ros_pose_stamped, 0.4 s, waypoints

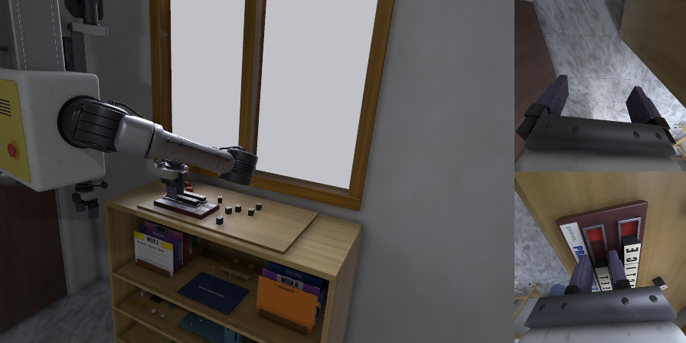R 398 -70 861, 0 0 -100, 99 13 0, 29. L 278 353 694, 0 0 -100, 0 -100 0, 94. Base. Camera -394 -975 1326, 79 54 -29, 58 -81 6
right_pose: {position: {x: 0.3985, y: -0.0704, z: 0.8606}, orientation: {x: 0.658, y: 0.753, z: 0.000, w: 0.000}}
right_gripper: {position: 0.0289}
left_pose: {position: {x: 0.2776, y: 0.3527, z: 0.6939}, orientation: {x: -1.000, y: 0.000, z: 0.000, w: 0.000}}
left_gripper: {position: 0.0940}
base: {forward: 0.0000, left: 0.0000, turn_left: 0.000}

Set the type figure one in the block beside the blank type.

right_pose: {position: {x: 0.4206, y: -0.0867, z: 0.8886}, orientation: {x: 0.783, y: 0.622, z: 0.001, w: 0.001}}
left_pose: {position: {x: 0.2777, y: 0.3525, z: 0.6937}, orientation: {x: -1.000, y: 0.000, z: 0.000, w: 0.000}}
